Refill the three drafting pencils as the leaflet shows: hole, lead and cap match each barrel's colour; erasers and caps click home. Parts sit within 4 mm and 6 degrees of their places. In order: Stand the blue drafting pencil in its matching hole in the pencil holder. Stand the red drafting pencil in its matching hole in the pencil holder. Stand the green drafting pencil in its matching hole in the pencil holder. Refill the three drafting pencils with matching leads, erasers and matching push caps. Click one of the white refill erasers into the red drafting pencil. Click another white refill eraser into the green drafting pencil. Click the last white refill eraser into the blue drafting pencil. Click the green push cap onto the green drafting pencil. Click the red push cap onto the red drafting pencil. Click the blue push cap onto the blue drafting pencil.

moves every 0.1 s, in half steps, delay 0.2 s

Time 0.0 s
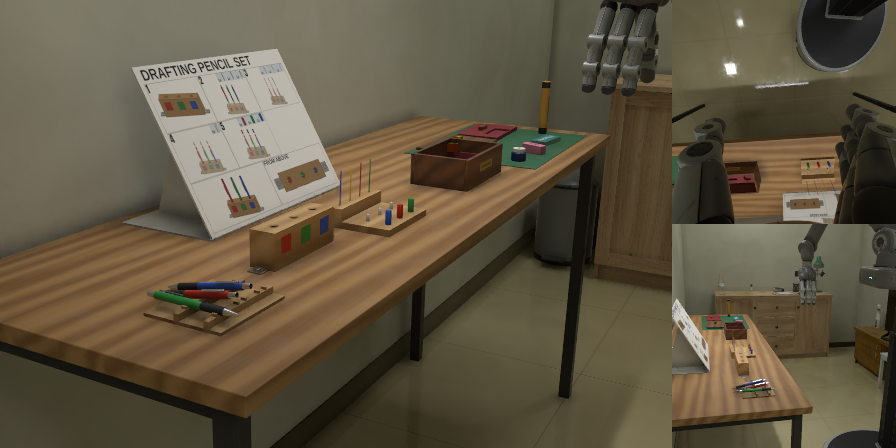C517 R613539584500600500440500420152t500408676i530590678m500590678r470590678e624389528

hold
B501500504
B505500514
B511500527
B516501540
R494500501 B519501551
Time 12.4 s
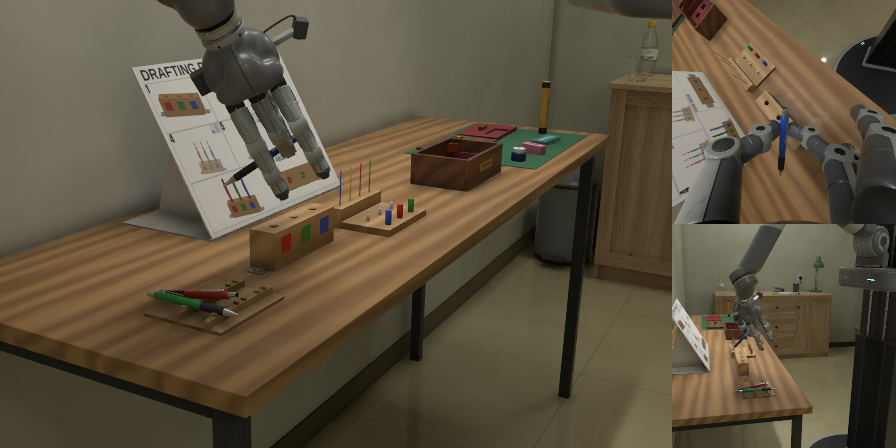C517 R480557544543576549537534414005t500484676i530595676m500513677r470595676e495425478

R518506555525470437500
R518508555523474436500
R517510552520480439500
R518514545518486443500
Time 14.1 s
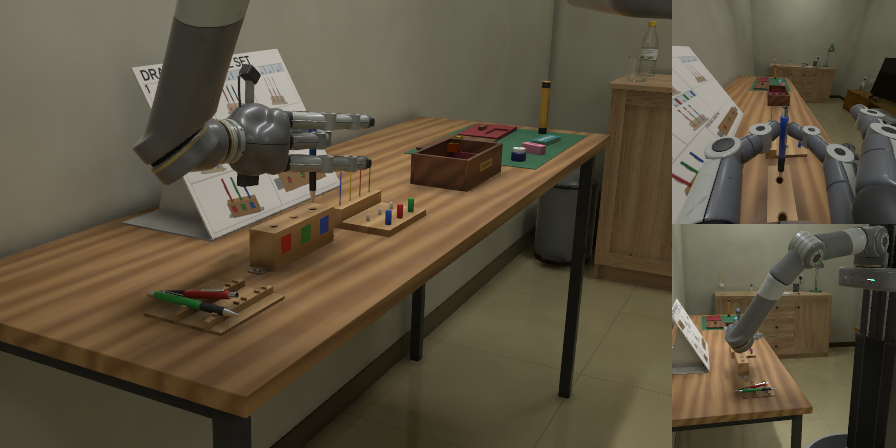C517 R488562567559510580581499441005t500484676i530595676m500513677r470595676e487474469

R500526500
R500530500
R500532500
R500534500
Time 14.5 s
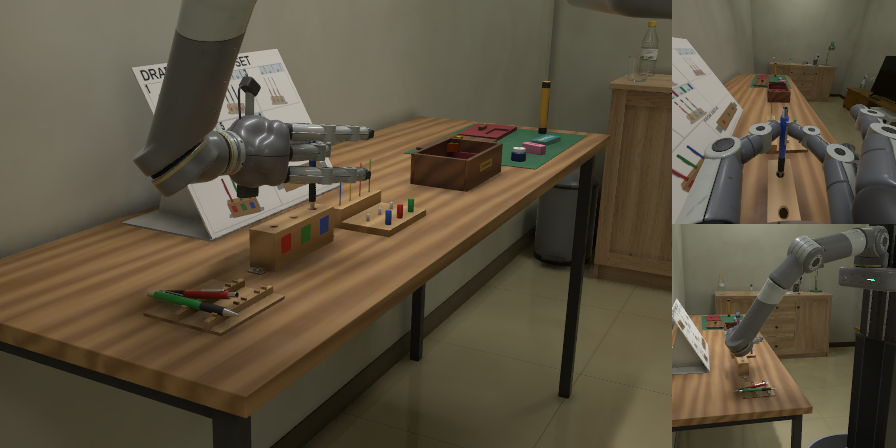C517 R487567567559511580581499441005t500484676i530595676m500513677r470595676e488479471

R500534500
R500530500
R500524500
R502516500
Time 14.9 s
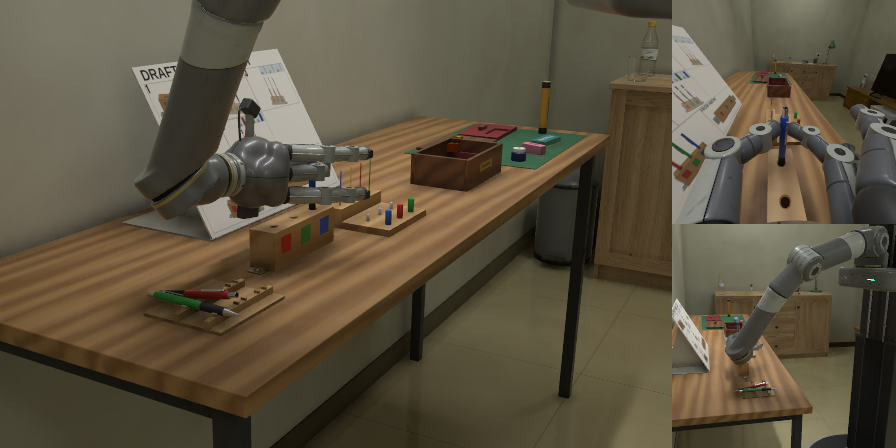C517 R487574567559511580581499441005t500484676i530595676m500513677r470595676e489487473

R500506500
R500502500
hold
hold
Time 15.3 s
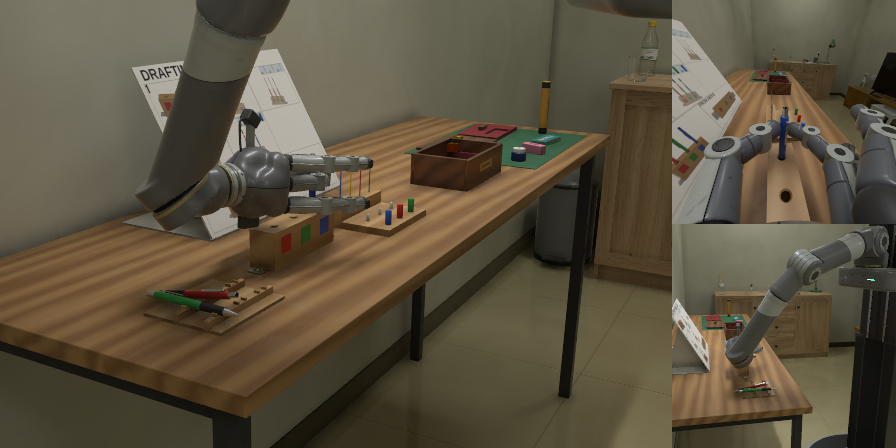C517 R488577567559511580581499441005t500484676i530595676m500513677r470595676e490489473

hold
Rt500504498m500494498
Rt500499500m500499500
Rt500499500m500501500
Rt500498500m500503500
Rt500498500
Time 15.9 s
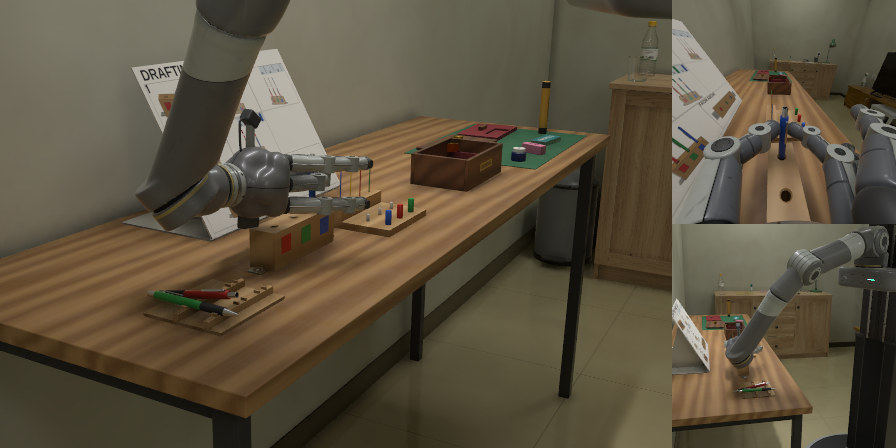C517 R488577567559511580581499441008t500483676i530595676m500514678r470595676e490489473

hold
Ri500507497m500501500r500507497
Rt500499500i500516491m500501500r500516491
R497498495500500502500i500517490m500501500r500517490
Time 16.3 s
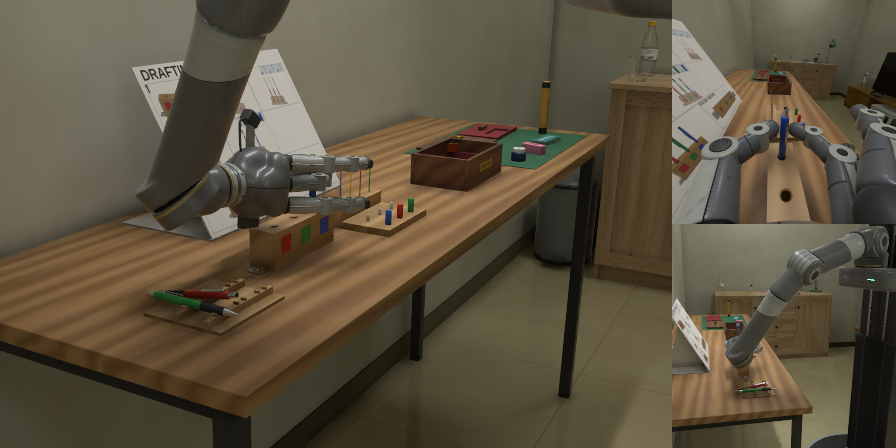C517 R488577567559511580581499441012t500481676i530596675m500516678r470596675e490489473

R490494484500500508500i500516490m500501500r500516490
R482488465498500521500i500512491r500512491
R471484443494500540500i500510492r500510492
R471484431492502557500i500508494r500508494
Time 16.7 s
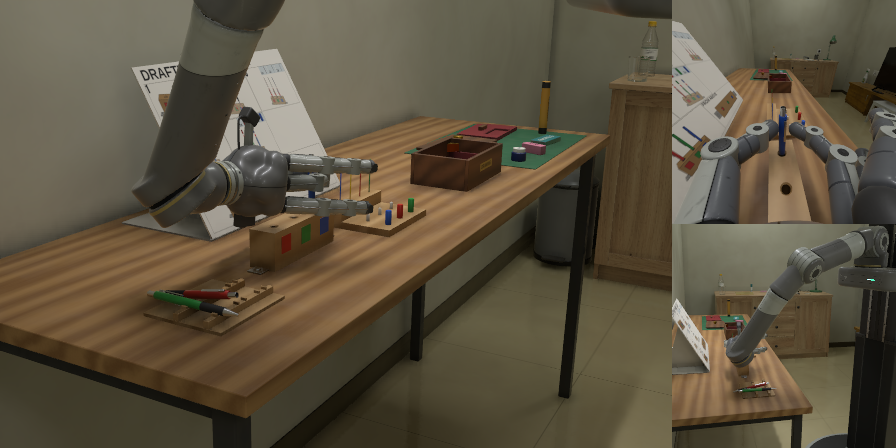C517 R485575562557519580581508441013t500480676i530618662m500517678r470618662e488483470

R475488432490506568500
R480492435487510572500
R480494437483514575500
R482494436481516574500
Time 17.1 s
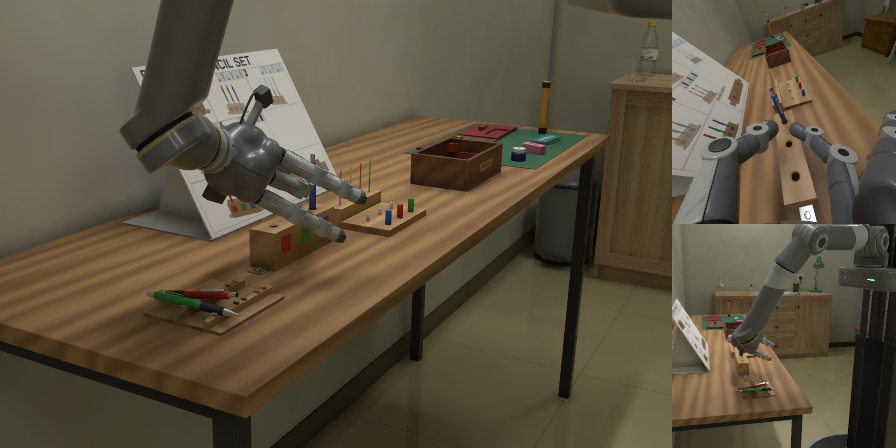C517 R479574548544547576568539437014t500480676i530625657m500517678r470625657e487456464

R482494436479520572500
R483494438476524571500
R484496442473524567500
R484496444470524562500
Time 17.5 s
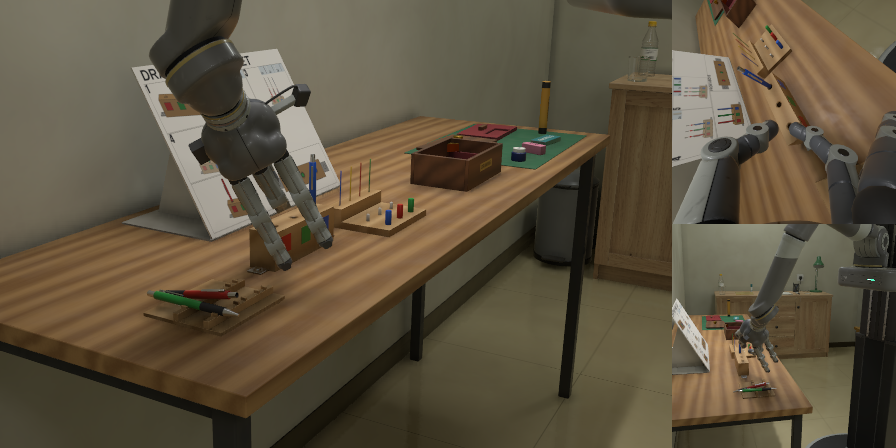C517 R475573533519576562529556423014t500480676i530624658m500517678r470625657e492432460

R484498446469526558500
R485500450471526553500
R485500448466526552500e513494454
R484500444461528555500e506496480
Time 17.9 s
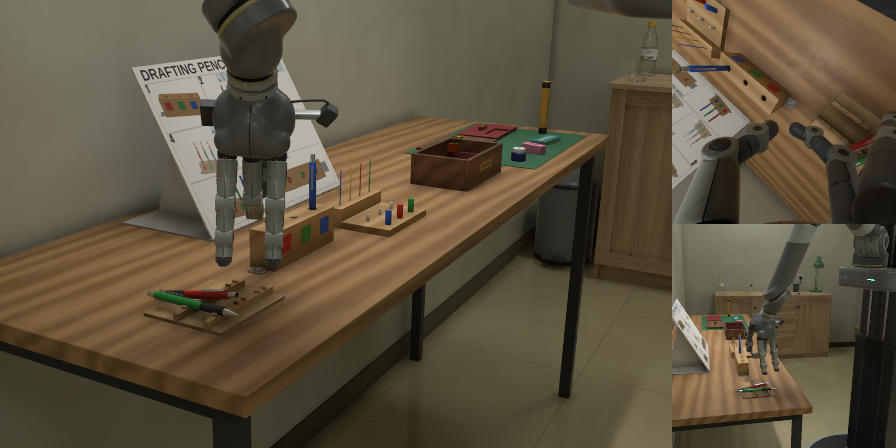C517 R471573520491590543489542410014t500480676i530624658m500517678r470624657e497423450

R482508445456530554500i500501499
R480518447456530552500
R482542453457526546500
R485562458461520539500
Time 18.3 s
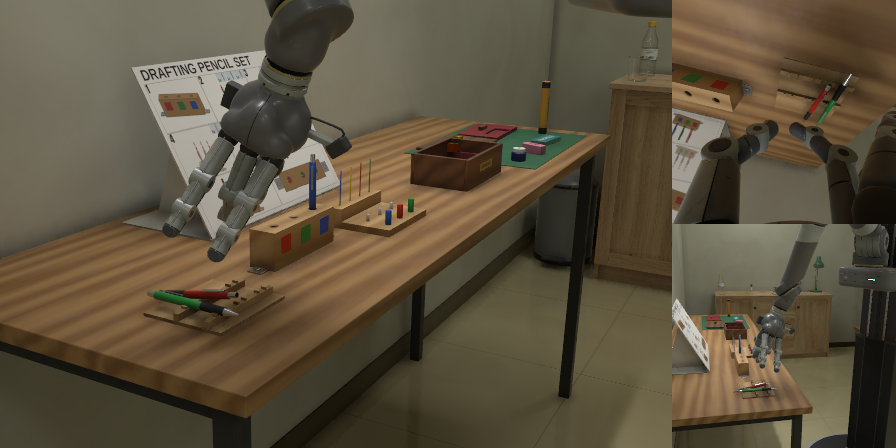C517 R466575506461590519457501410014t500480676i530624658m500517678r470624657e496423451

R490556473471512527500
R497538488484506514500
R501522496493502506500
hold
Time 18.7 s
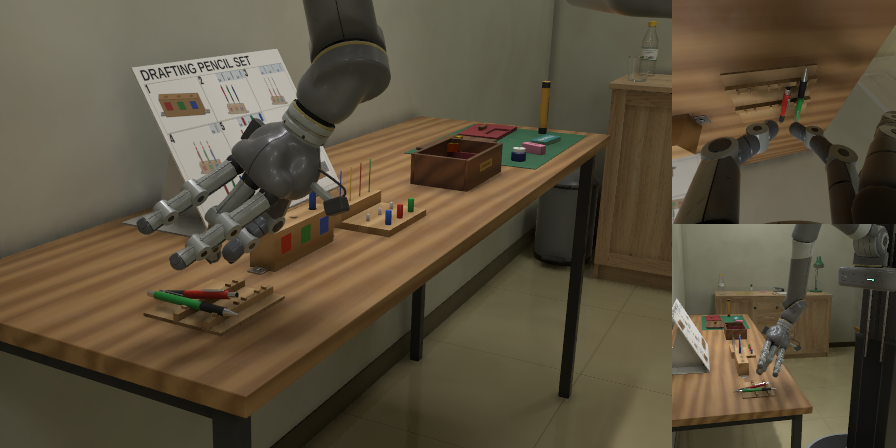C517 R464585499445583506450473418014t500480676i530623658m500517678r470624657e491434464

hold
hold
hold
hold
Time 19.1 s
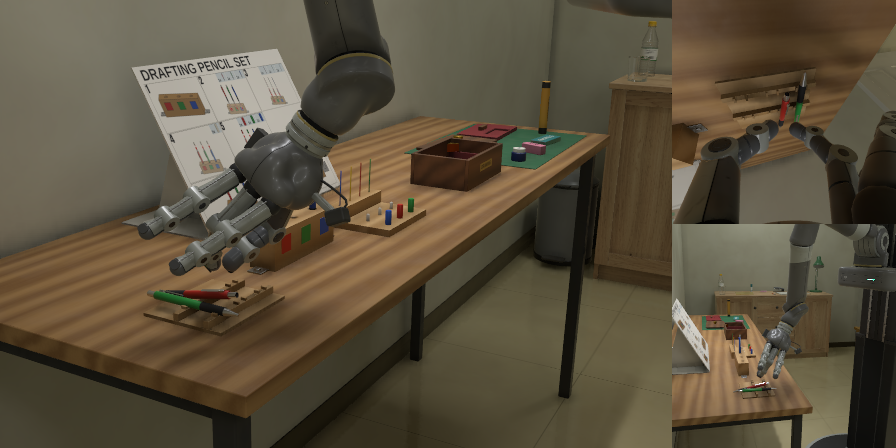C517 R464586499444583505450471418014t500480676i530623658m500517678r470624657e490436465

R498508498
R495518497
R493530495500500502500
R492538491
R494534493
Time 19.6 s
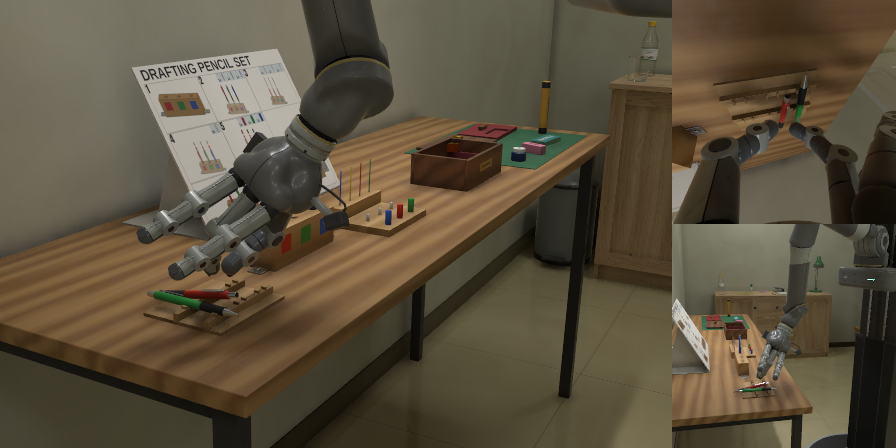C517 R463589499444583506450471418014t500480676i530623658m500517678r470624657e489440465

R497526495
R499516496
R500508498
hold
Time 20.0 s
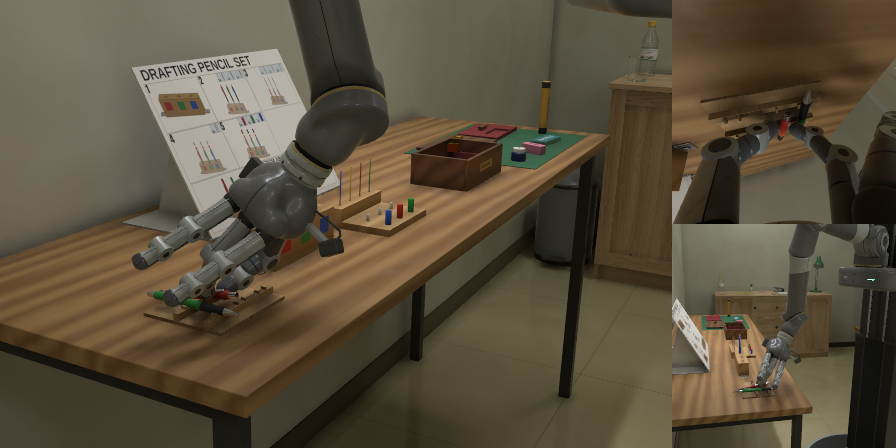C517 R462596497443582506450471418014t500481676i530623658m500517678r470624657e488446465

Rt500499500
hold
Rm500501500
hold
Rt500498501
Rt500500501m500499500
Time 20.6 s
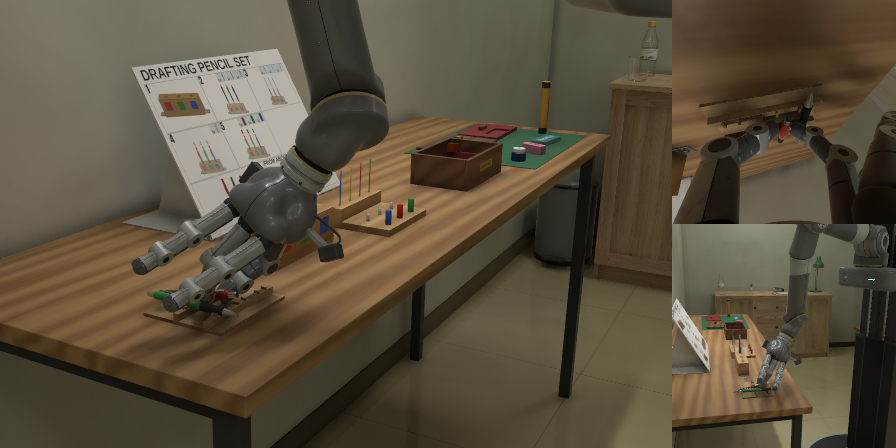C517 R462596497443582506450471418013t500481675i530623658m500517678r470624657e488446465

Rt500503501m500496501
Rt500504500m500496500
Rt500505500m500495500
Rt500501500m500499499
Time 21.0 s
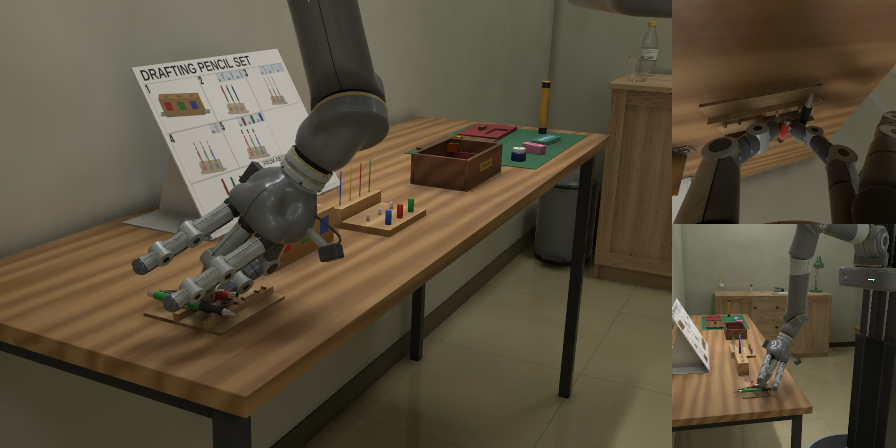C517 R462596497443582506450471418011t500482676i530623658m500516678r470624657e488446464

Rt500502499i500500499m500494498r500499501
Rt500505497i500497503m500488495r500496504
Rt500508497i500493506m500486494r500491507
Rt500506498i500492506m500490496r500491507
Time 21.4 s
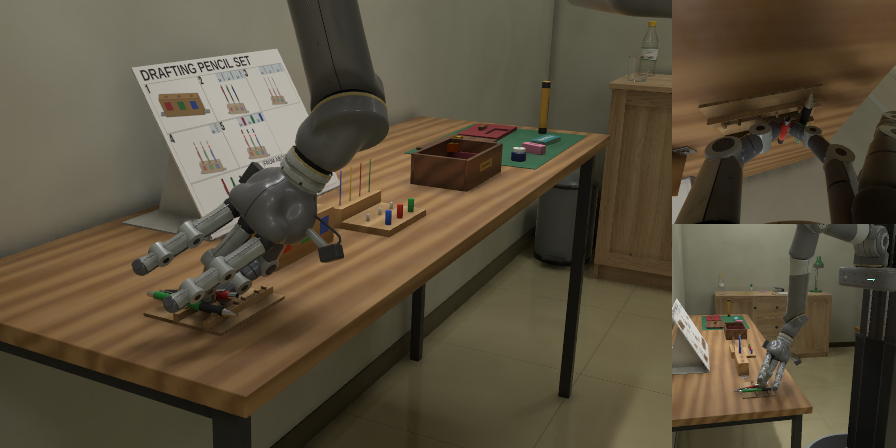C517 R462597497443582506450471418007t500484676i530622660m500514678r470624658e488446465

R500498500t500503499i500492506m500495498r500492506
R500494502i500496503m500496499r500492505
R503478505502498500500i500496502r500492505
R506460511i500498501r500494504
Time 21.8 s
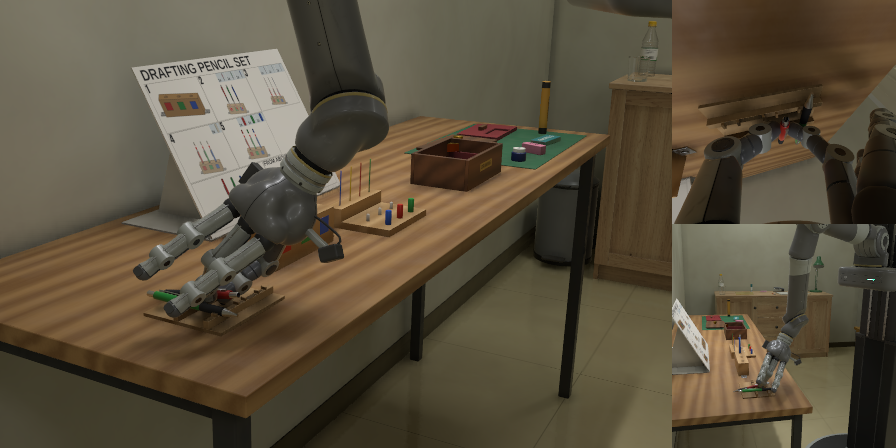C517 R462596497443582506450471418006t500484676i530613667m500513678r470614666e488446465

R508446519510492498500i500498501r500495503
R512438528522482495500i500496502
R514432536537466490500m500494498
R517432543552452483500t500505498i500494503m500492497r500497502e525470405
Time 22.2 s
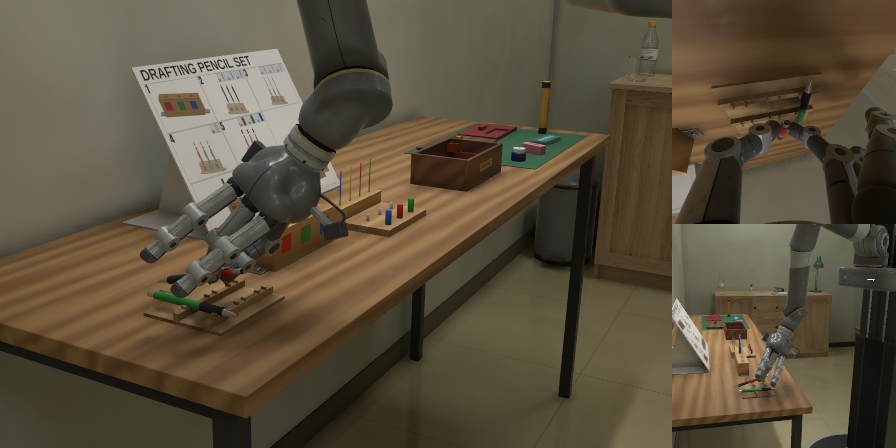C517 R464587501444583508454477414007t500484676i530610668m500514678r470606671e490436461

R519432551559444479500i500492504m500491497r500495503e527486388
R518432553562440476500t500506498i500492504m500490496r500494503
R518434553564438472500t500507497i500493504m500489495r500495502
R518436553563440468500t500508497m500488495r500496502
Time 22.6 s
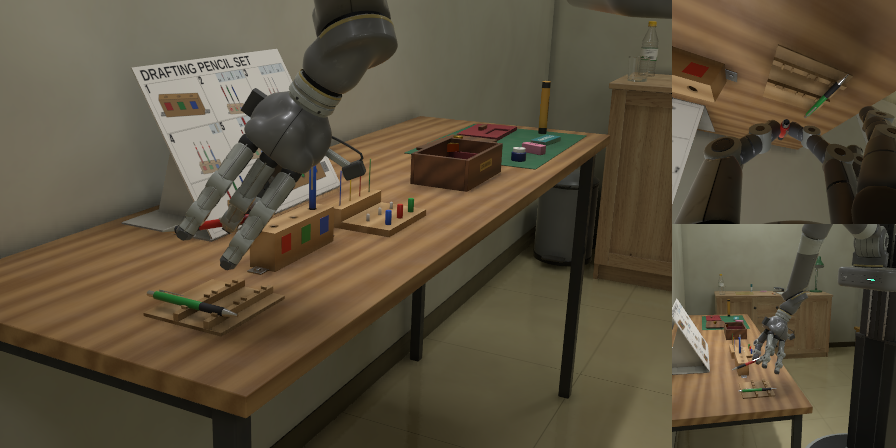C517 R468571511450584520491517402006t500484675i530601673m500513678r470601673e496431440

R515448552560440465500i500497502r500497501
R512464548559440463500m500489496r500497501
R510480545559440459500
R508492539556442455500
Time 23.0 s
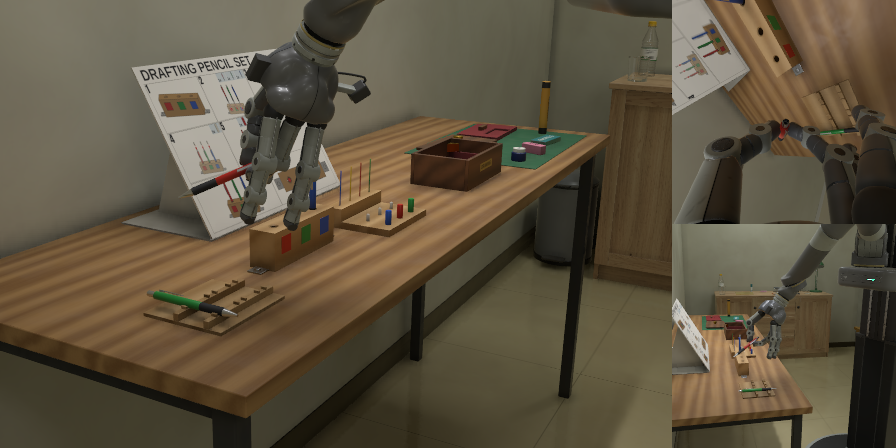C517 R472558524459583538549556433005t500484675i530596676m500513678r470595676e502441420

R508500537553442454500e538632428
R508502539553442450500
R508502539550446446500
R508502537547448445500
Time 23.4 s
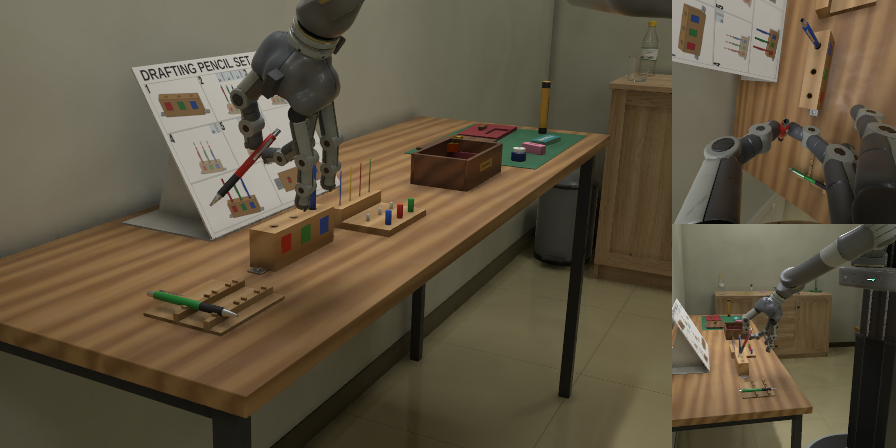C517 R474557532466578552585549481005t500484675i530595676m500513678r470594676e510467405

R508506535544452448500
R507510531537460453500e525568495
R505512522525474466500e505522503
R503514512512486481500e499508504
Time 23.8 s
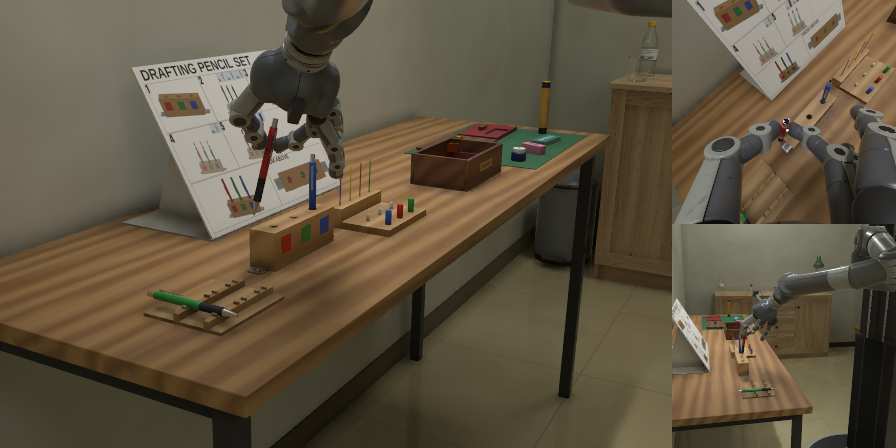C517 R476558542474569568595503532005t500484675i530595676m500513678r470595676e518489401

R503510505505494493500e500506502
R502502502
Rt500506498i500499500m500492497
Rt500503499i500500499m500496499r500501500
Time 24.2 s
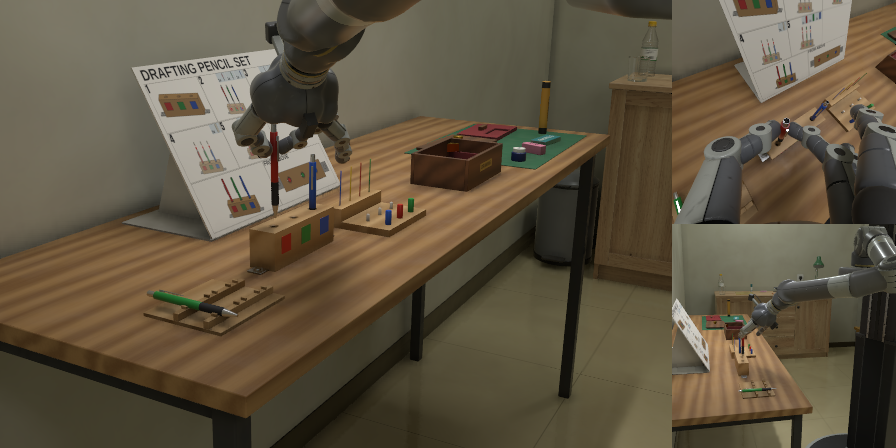C517 R477560543476567570592493538005t500484675i530595676m500513678r470595676e518490402

Ri500504498r500505498
Ri500507497r500507497
Ri500507497m500495498r500507497
Ri500505497r500505497
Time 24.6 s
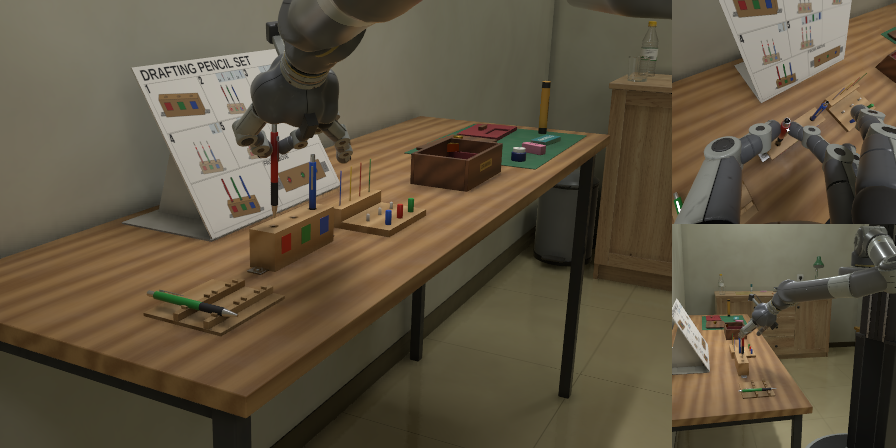C517 R477560543476567570592493538006t500484676i530600674m500514678r470600674e518490402

hold
R500502500
R498504500i500502499r500502499
R498508500498500500500
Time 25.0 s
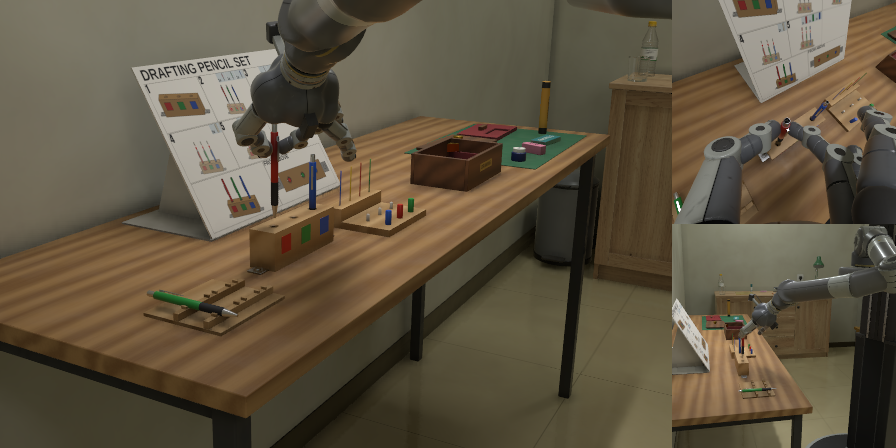C517 R477560543476567570592493538006t500484676i530603672m500514678r470603672e518490402

R498512500496500499500
R498518500e491498508
R500522500e495500505
R502528500e493498506
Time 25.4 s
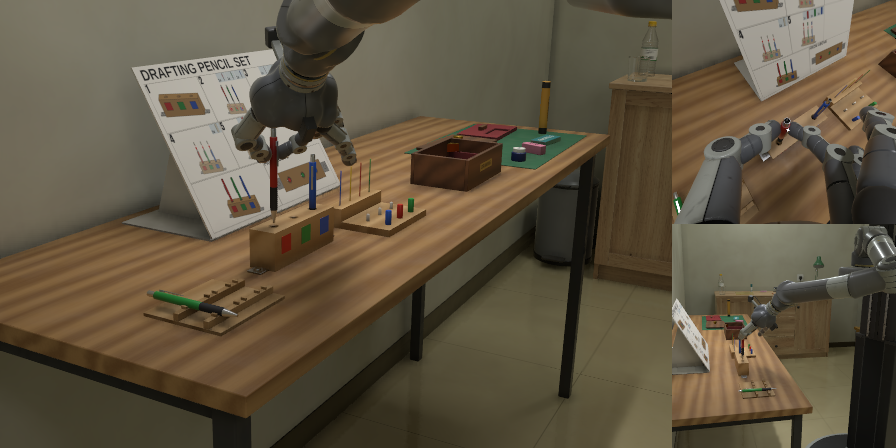C517 R476563543476568569592494538006t500484676i530605671m500514678r470605671e517490403

R500532500e493502508
R500534500e499514506
R500534500e499512506
R500530500e495504507
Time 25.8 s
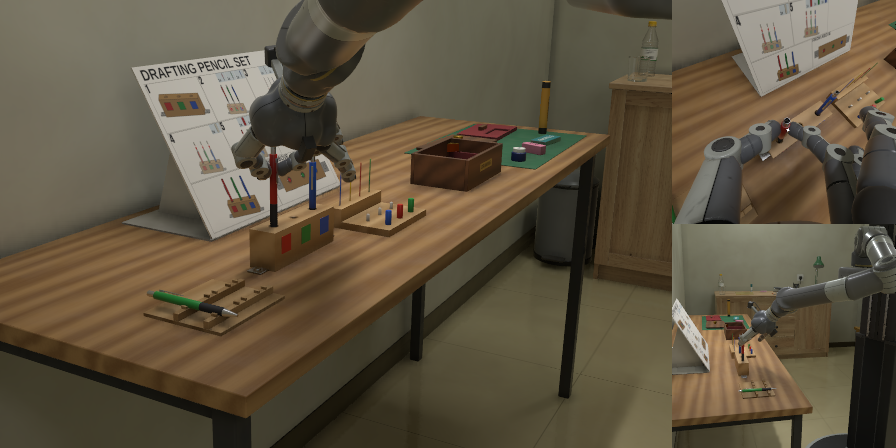C517 R476570543476568569592494538006t500484676i530605671m500514678r470605671e516491405

R500526500e493500508
R500518500e495502505
R500508500e498502502
R500502500
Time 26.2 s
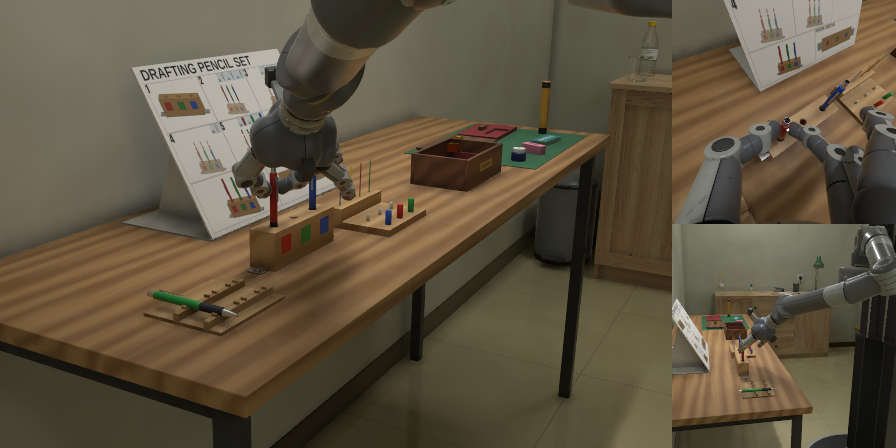C517 R476575543476568569592494538006t500484676i530605671m500514678r470605671e515492406

hold
hold
hold
Rt500502499m500497499
R500500500t500501500m500499500
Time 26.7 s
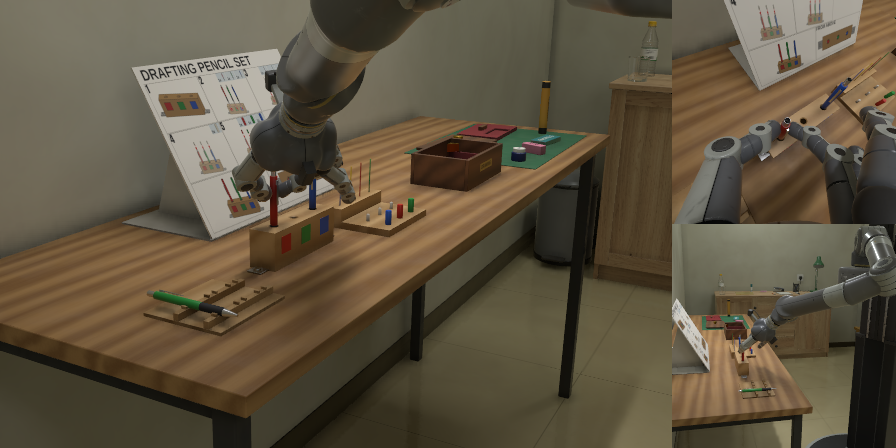C517 R476576543476568569592494538007t500484676i530605671m500514678r470605671e515492406

Rt500499500m500501500
Rt500497500m500502500
Rt500496500m500503500
Rt500495500i500502499m500505500r500502499
Ri500511493r500511493
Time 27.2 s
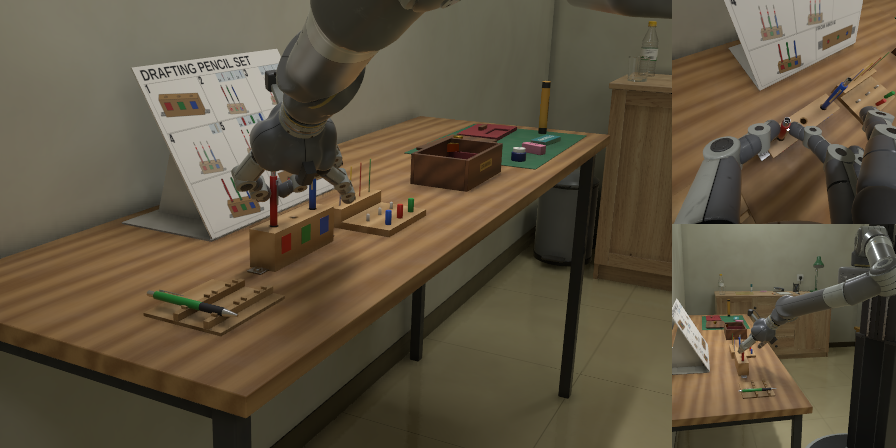C517 R476576543476568569592494538013t500481676i530605671m500517679r470605671e515492406

Ri500514491r500514491
Ri500514490r500514490
Ri500509492r500509493
R502498498i500506495r500505496
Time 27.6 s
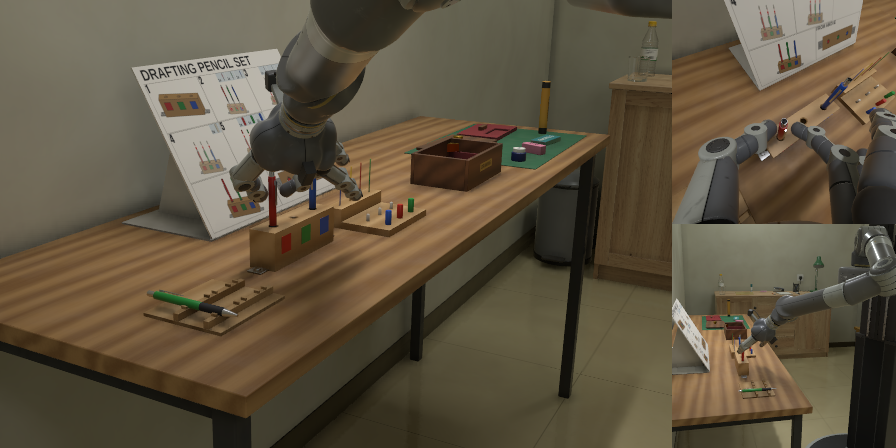C517 R476576543476568569592494538019t500478676i530620661m500520679r470621661e515492406

R502488491r500503497
R504478483i500502498
R503470475497498497500r500503497
R497470466492496490500i500501499r500504496
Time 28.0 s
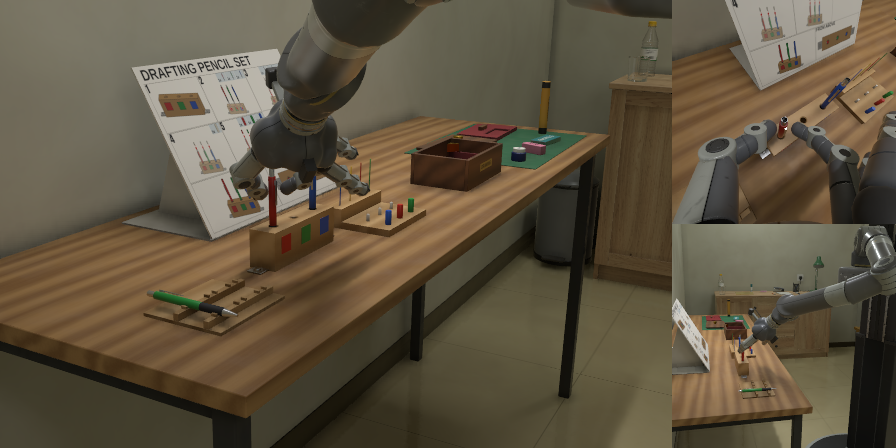C517 R477573541476568569592494538019t500478676i530624657m500520679r470622660e515490404

R478482454481490478500i500503497e471414506
R460494447470484466500i500503497e457408528
R448498440462480457500i500504496r500503497e448404546
R442498431455476454500i500503497
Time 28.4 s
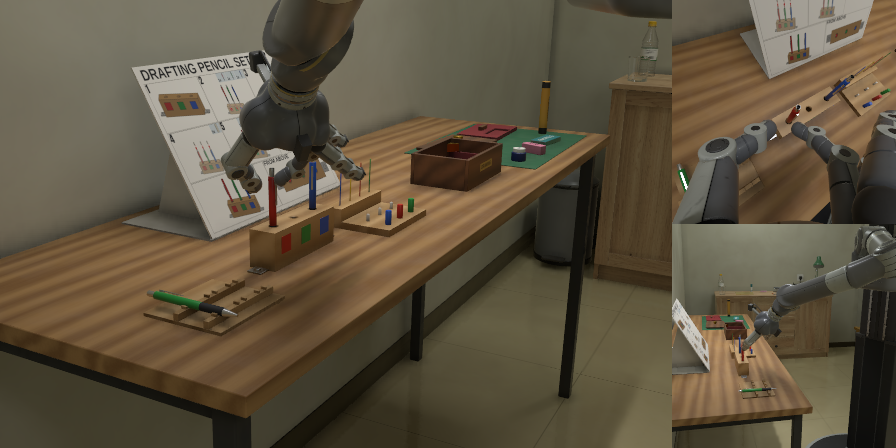C517 R472569531483580557587485547019t500478676i530621660m500520679r470622660e510473405

R439498427452472455500
R440502429450470458500
R443524433449472462500i500503497r500503497
R443544436448472466500
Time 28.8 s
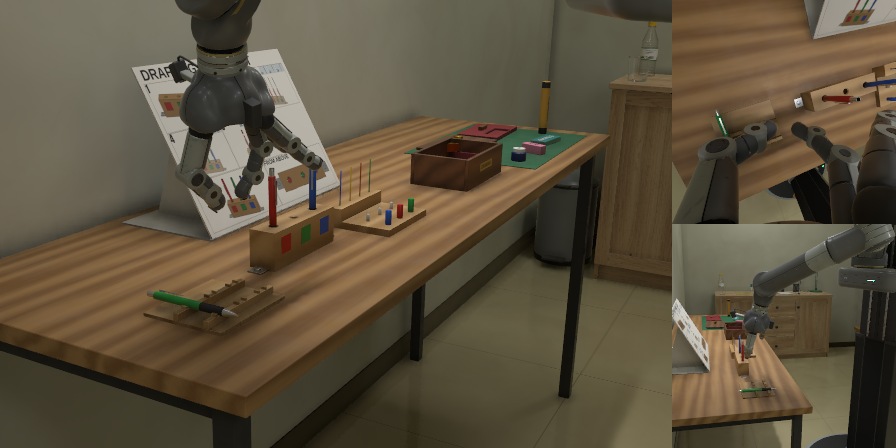C517 R460570514504597525568479570019t500478676i530620661m500520679r470621660e499457420

R449560441451474474500i500503497e453528614
R456570448457478479500i500503497r500503497e463552606
R469560462468484486500i500506494
R483538479480492494500r500503497
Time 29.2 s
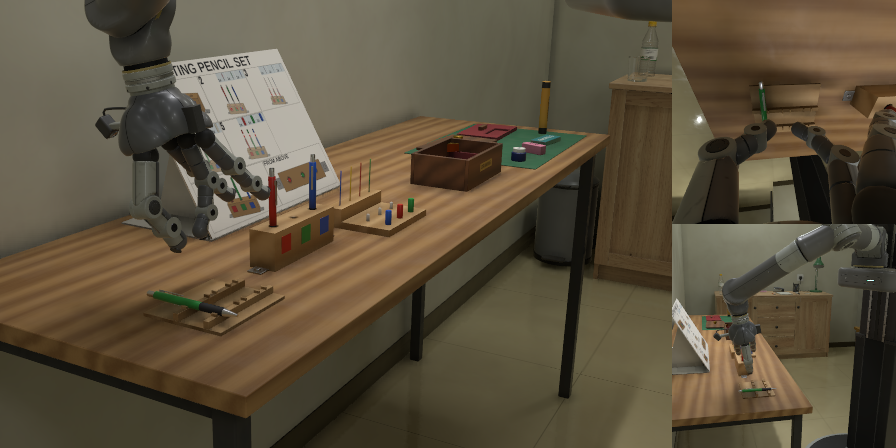C517 R449582500524597494550493587019t500478676i530618663m500520679r470620661e489462443

R494518489489498498500i500507494r500503497
R499506496r500503497
R500502500498500500500i500504497r500503497
Ri500503497
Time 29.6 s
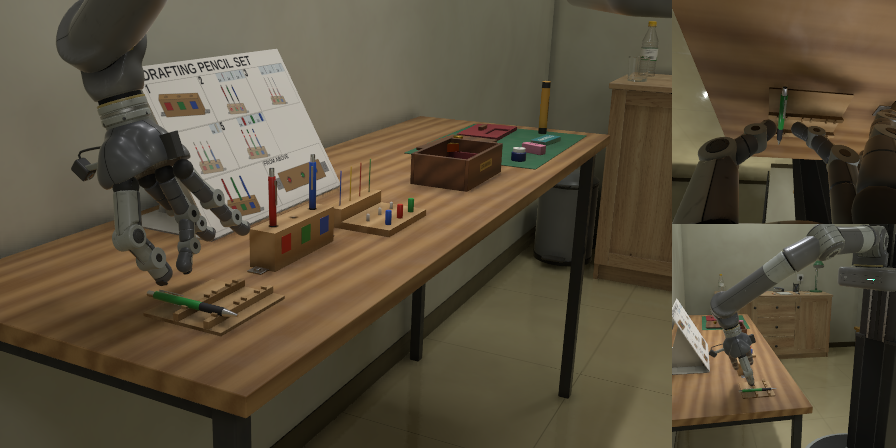C517 R447587497528595486546499589019t500478676i530622660m500520679r470617663e488467451

hold
hold
R498506500
R494516501500502500500
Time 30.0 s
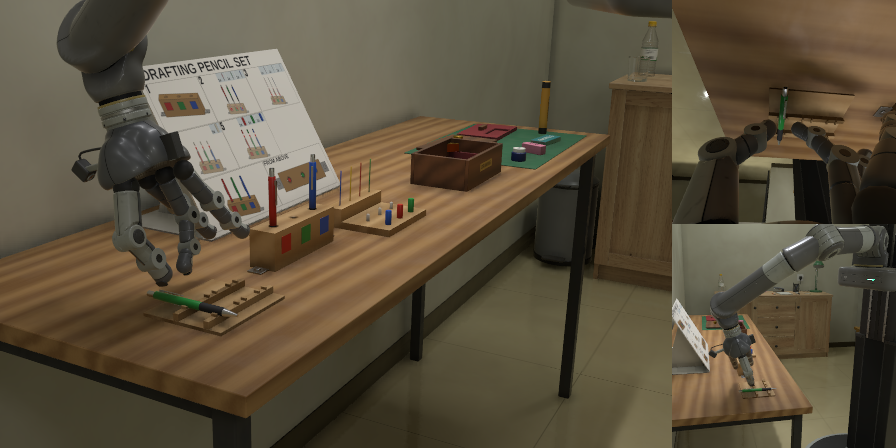C517 R447588497528595486546500589019t500478676i530625657m500520679r470616665e488467451

R491530504
R489538506500502502500
R493534504
R498526500r500506495
